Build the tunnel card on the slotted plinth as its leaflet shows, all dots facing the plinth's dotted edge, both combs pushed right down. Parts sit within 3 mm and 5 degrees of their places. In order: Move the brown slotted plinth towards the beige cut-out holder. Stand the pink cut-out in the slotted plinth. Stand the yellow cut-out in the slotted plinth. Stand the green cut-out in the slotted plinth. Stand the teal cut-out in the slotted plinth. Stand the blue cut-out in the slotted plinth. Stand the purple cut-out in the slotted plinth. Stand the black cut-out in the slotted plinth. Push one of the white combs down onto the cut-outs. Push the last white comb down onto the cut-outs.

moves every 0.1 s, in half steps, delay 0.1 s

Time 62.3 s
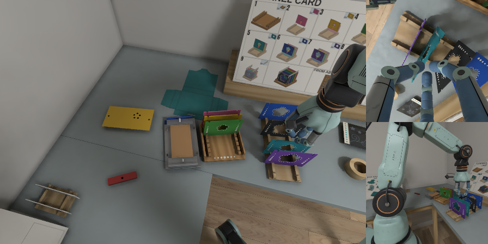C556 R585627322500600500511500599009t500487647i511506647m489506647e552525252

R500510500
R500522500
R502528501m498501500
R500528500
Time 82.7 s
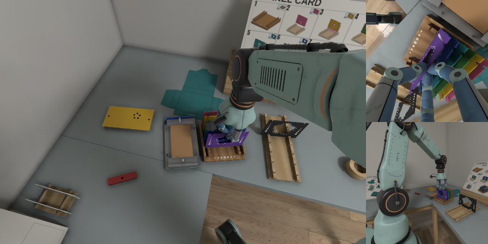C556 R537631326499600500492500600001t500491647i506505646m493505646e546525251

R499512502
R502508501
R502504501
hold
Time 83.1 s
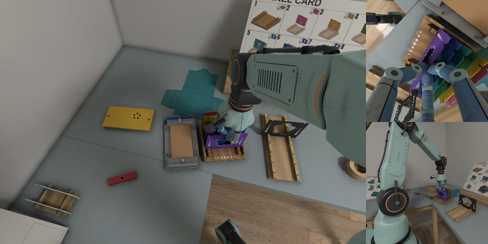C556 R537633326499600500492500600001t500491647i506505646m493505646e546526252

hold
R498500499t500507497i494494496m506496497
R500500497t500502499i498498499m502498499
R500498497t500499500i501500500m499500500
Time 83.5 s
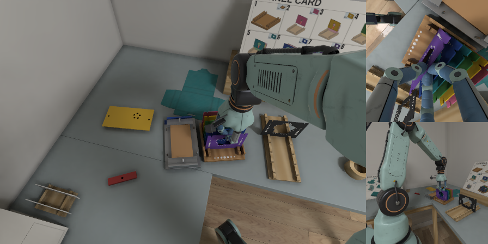C556 R537633326499600500492500600002t500491647i506505647m492505646e546526252

R500496500t500497500i503502500m497501500
R500490500t500497500m497502500
R500484500
R500478500i502501500m499500500
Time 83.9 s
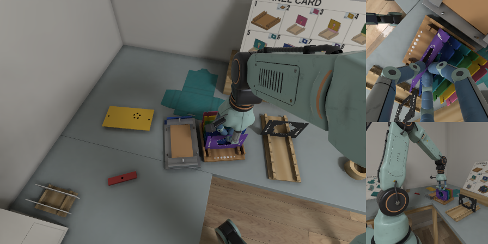C556 R537631326499600500492500600008t500487647i509507646m490507646e546525251

R504474501i502500500
R527476507500502500500i502500500
R554480514500506500500
R576488521500508500500
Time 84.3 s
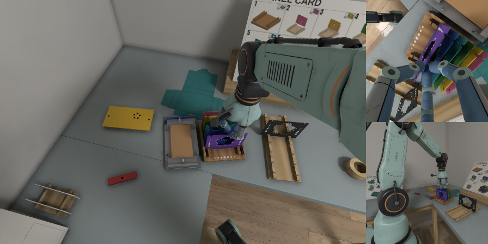C556 R543626327498600500494500600009t500487647i510507646m489507646e547525250

R590494523498510499500m499500500
R596498525500510497500
R594500526500510497500
R593500525500510497500
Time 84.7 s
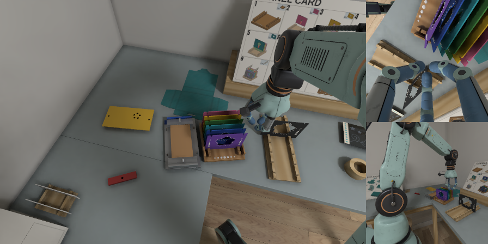C556 R562625333498600500501500600010t500487647i511507646m489507646e549526255

R594502523500510497500
R591504524501510498500
R584506524502510497500
R560508516501508496500
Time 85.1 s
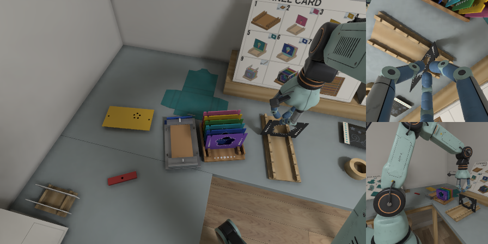C556 R582626338499600500509500600010t500487647i511507646m488507646e555529263

R537510510500504497500
R518506506
hold
R500500500
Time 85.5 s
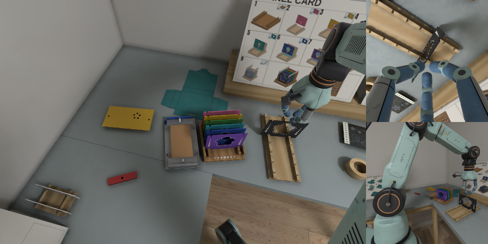C556 R587627340500600500511500599010t500487647i511507646m488507646e557530266

hold
R500502500t500496499i504501500m497502500
R500510500
R500520500
R500528500t500498500i502501500
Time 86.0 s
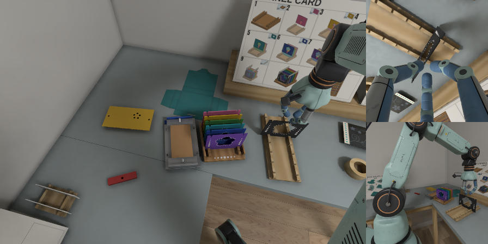C556 R587629340500600500511500599016t500484646i513508646m486508646e557530267

R500528497
R500522500
R500516500
hold
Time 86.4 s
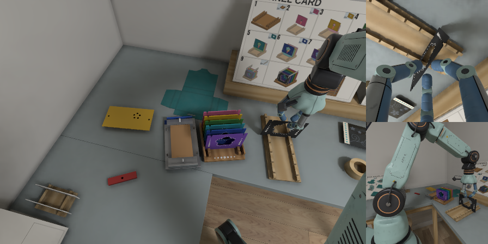C556 R587634339500600500511500599018t500483646i515508646m486508646e557531269

hold
hold
Rt500504500i496498500m503498500
hold
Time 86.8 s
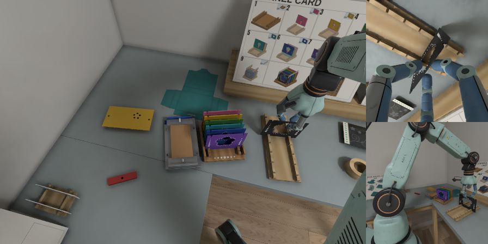C556 R587635339500600500511500599017t500483646i514508646m486508646e557531269

Rt500504500i496498500m503498500
Rt500504500i496498500m504498500
Rt500504500i496498500m504498500
Rt500504500i496497500m504498500
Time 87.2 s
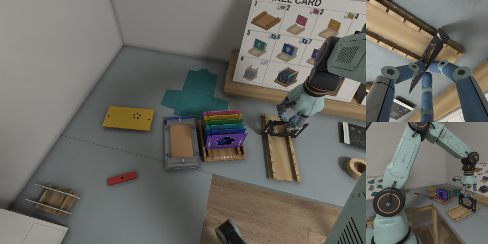C556 R587635339500600500511500599007t500489646i510506647m490506646e557531269

Rt500505500i495497500m504498500
Rt500499500i495497500m502499500
R500498500t500502499i497498498m502498499
R500496500t500506497i494495495m506496496
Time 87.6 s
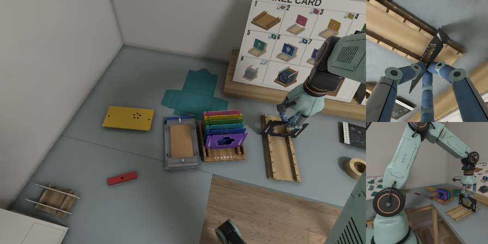C556 R587635339500600500511500599003t500489647i507505648m492505647e557531269

R500486500t500509496i492494493m509495494
R500474500
R498454499i492494494m508495495
R494432498i492494495
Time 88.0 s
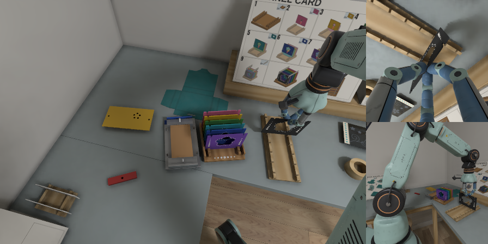C556 R587629339500600500511500599000t500491647i506504646m494505646e557530266

R484418495
R470414491500498500500
R451420482500494500500
R433436476499492502500
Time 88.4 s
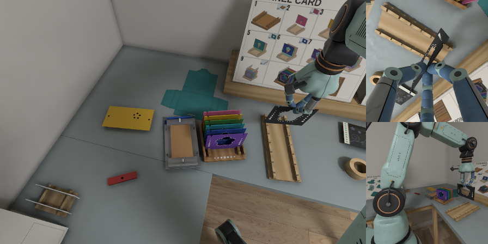C556 R581611337500600500509499600000t500491647i506504646m494505646e553527257

R420454474499492502500
R412472471499492502500
R407486468499490502500
R405496468500490500500
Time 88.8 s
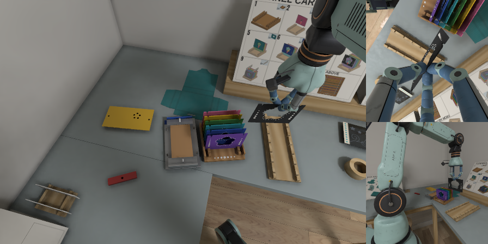C556 R560603330500600500501500600000t500491647i506504646m494505646e548524246

R405500468500490500500i492495496
R402502469499490502500
R414520472498490503500
R435550478
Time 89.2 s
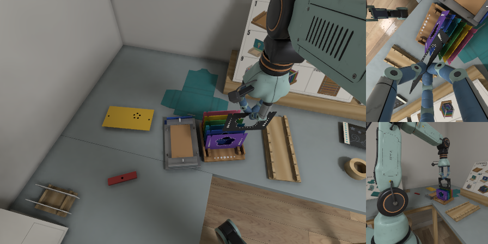C556 R542605324501600500494500600000t500491647i506505647m494505646e547523240

R459574488500496503500
R482588494
R496580499
R500558500
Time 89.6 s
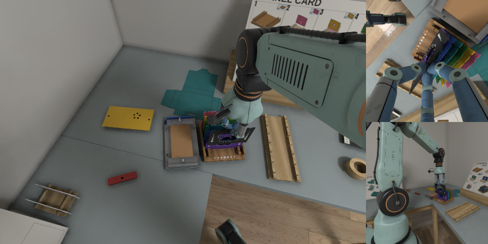C556 R537622322500600500493500600000t500491647i506505647m494505646e547523244

R500534500
R501514498
hold
hold
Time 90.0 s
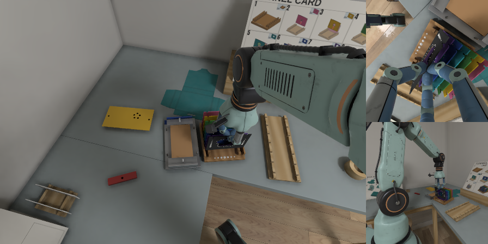C556 R537627322500600500493500600000t500491647i506505647m494505646e547524245

hold
R500502500
R500506497
R501508496498502499500
R501510496
R502512497
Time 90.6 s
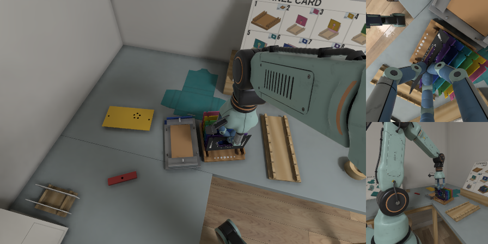C556 R537628321500600500494500600000t500491647i506505647m494505646e546524246

R501512498
R500510500
R499510502
R500510503
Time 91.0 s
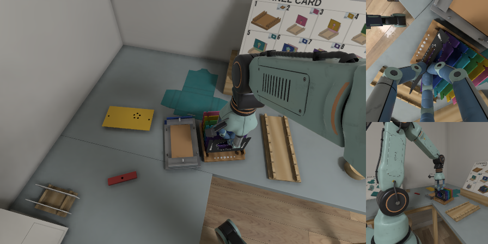C556 R537631321500600499494501600000t500491647i506505647m494505646e546524247

R500510503t500508496i493496496
R500510503
R499510504
R499506502
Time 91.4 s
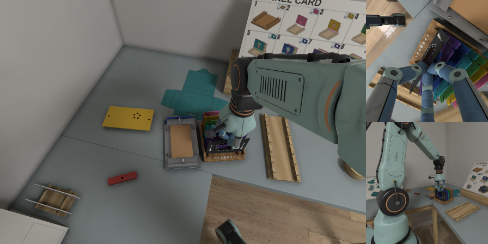C556 R537633322500600499494501600000t500491647i506505647m494505646e546525249

hold
Ri492494494
hold
Rt500506497i494496496m506496497
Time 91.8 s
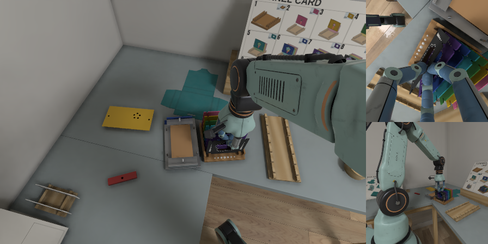C556 R537633322500600499494501600000t500491647i506505646m494505646e546525249

Rt500502499i498499499m502499499
R500500497t500499500i501501500m499501500
Rt500496500i503502500m497502500
R500496500m498501500
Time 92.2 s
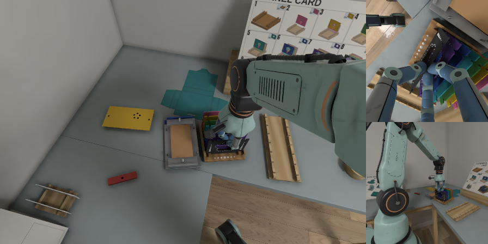C556 R537633321500600499494501600003t500490647i507506647m493506646e546525249

R500490500
R500484500i503501500m499500500
R500476500i502500500m498500500
R494474498500496500500
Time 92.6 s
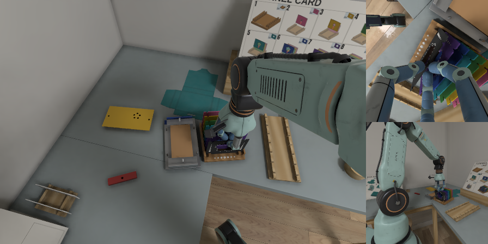C556 R537630321500600500494501600009t500487647i510507646m491507646e546524247

R467478491500480500500
R437484484500462500500i501500500
R415490481500448500500
R403494477500440500500
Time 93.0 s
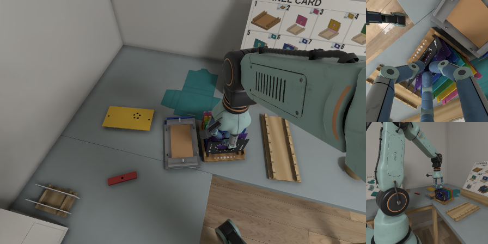C556 R525626318501600500468500595010t500487647i511507646m489507646e546524244

R397498475499436502500
R397500475499436502500
R397502475499438502500
R400502475499438502500
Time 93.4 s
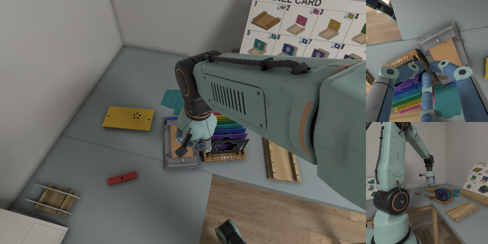C556 R503626313501600500429501570010t500487647i511507646m489507646e544525247

R398502473499436502500
R400502475499436502500
R399502476500438503500
R399504476500438503500
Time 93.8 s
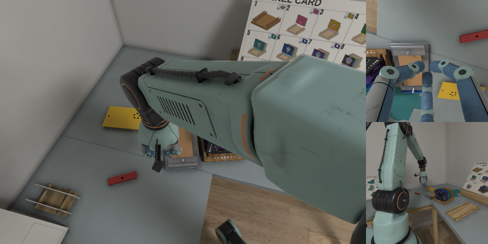C556 R484626308501600500406501534010t500487647i511507646m489507646e537527252

R400506475499438502500
R400506475499438502500
R397506475499436502500
R400506475499436502500
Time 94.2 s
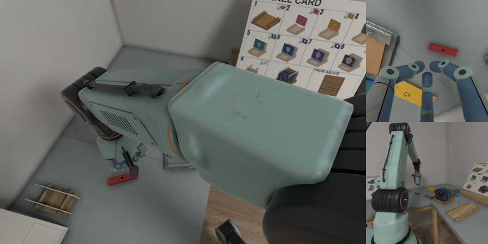C556 R459627302501600500402501481010t500487647i511507646m489507646e525532256

R400508475500438503500
R400510475502438501500
R400512475500438500500
R402514476499440502500
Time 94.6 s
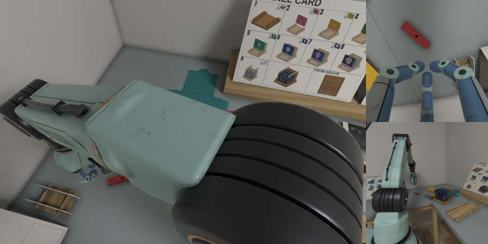C556 R440629297501600500418501443010t500487647i511507646m489507646e510541259

R402518476500440503500
R402522476500440503500
R406530477500442500500
R418536480500450500500
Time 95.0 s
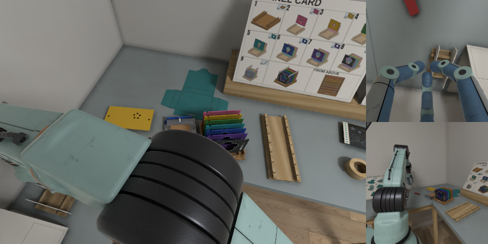C556 R418633292501600500451500413010t500487647i511507646m489507646e494554260

R443538486500464503500
R472534495500482503500
R491518499
R497506500500498503500
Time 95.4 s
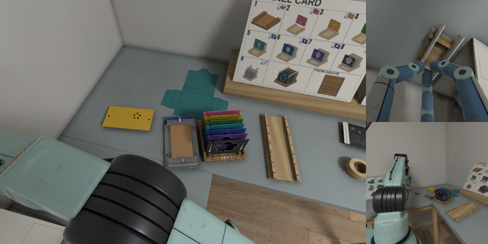C556 R408640289501600500473500404010t500487647i511507646m489507646e488563260

hold
R500500500500500500500
hold
R500500500
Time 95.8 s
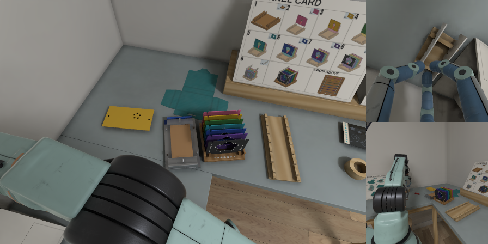C556 R407640289500600500473500404010t500487647i511507646m489507646e488562260

R503500500t500496500i503502500m496502500
R506508499
R507516500m496502501
R509522501500498500500
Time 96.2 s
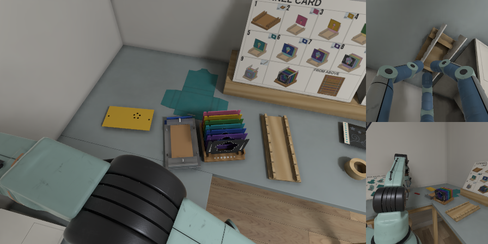C556 R408642289500600500473500404017t500483647i514508646m486508646e488562260

R510524500
R506530499
R503534500
R500532500
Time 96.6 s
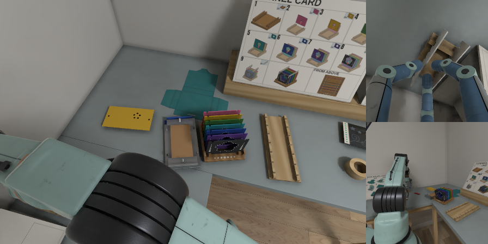C556 R410649289500600500474500403018t500483647i514509646m485509647e488562260

R500524500
R500514500
hold
hold
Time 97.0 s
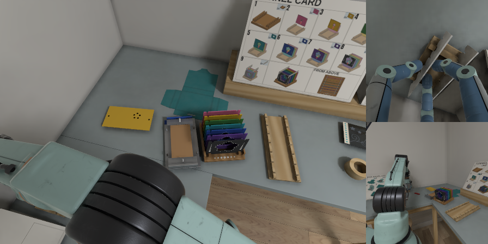C556 R410652289500600500474500403018t500483647i514509646m485509647e487563260

R502500501
R501502506
R503502510
R502502511
R502500511
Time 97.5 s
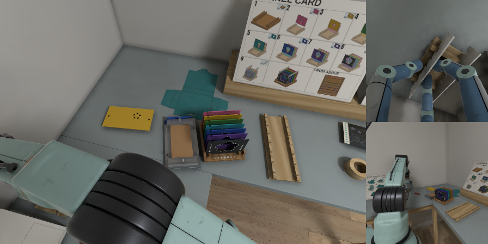C556 R410652290500600500474500403018t500483647i514509646m485509647e488563261

R503500510
R505500511
R503500512
R503500512
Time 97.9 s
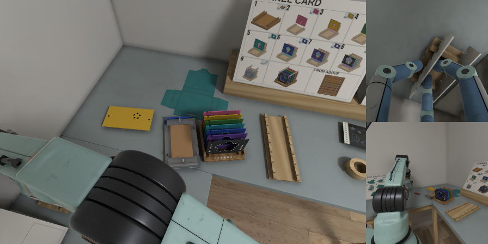C556 R411652293500600500474500403018t500483647i514509646m485509647e488564262

R502500511
R502498511
R503500512
R505500511
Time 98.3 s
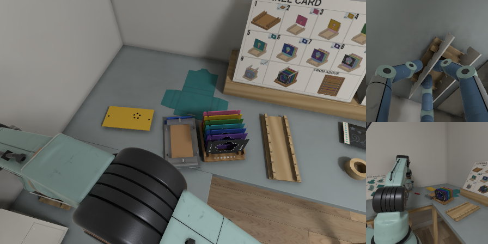C556 R411652295500600500474500403018t500483647i514509646m485509647e488564263

R503500510
R501498508
R500496503
R500494500
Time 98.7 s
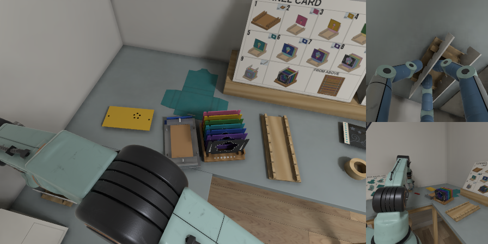C556 R412652297500600500474500403018t500483647i514509646m485509647e488564264

R500490497
R498490496
R500494497
hold
